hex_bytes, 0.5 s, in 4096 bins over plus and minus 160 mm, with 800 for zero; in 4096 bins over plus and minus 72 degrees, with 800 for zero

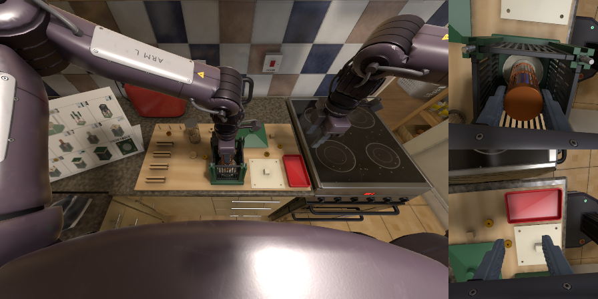R 300 406 307, 0 100 -1, 0 -1 -100, 48. L 9 471 282, 2 100 0, 0 0 -100, 44. Base. Head 0 57. Camera 629, 0 84 54, 100 0 0

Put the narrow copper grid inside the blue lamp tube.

8008008008008008008F48007FD821800800800A6A800800800800800
